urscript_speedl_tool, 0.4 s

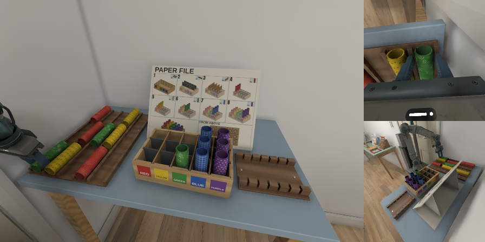R -470 396 381, -1 96 26, -98 -6 19, 44. Camera 427, 0 54 84, 100 1 0

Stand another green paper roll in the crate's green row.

speedl(in_tool([-0.001, 0.001, 0.009, 0.00, 0.00, 0.00]), a=5)
rq_move(154)
